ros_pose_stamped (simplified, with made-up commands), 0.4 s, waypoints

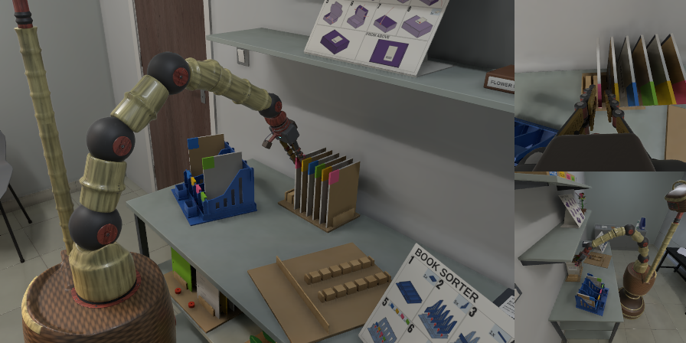R 786 241 222, 52 12 -84, 22 -98 -1, 17. Base. Camera -27 -1064 917, 40 81 -44, 90 -44 -1
pose: {position: {x: 0.7864, y: 0.2411, z: 0.2222}, orientation: {x: -0.955, y: -0.104, z: -0.276, w: 0.034}}
gripper: {position: 0.0170}
base: {forward: 0.0000, left: 0.0000, turn_left: 0.000}

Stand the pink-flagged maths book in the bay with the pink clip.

pose: {position: {x: 0.7865, y: 0.2417, z: 0.2213}, orientation: {x: -0.955, y: -0.104, z: -0.276, w: 0.034}}
gripper: {position: 0.0000}
base: {forward: 0.0000, left: -0.0002, turn_left: 0.000}
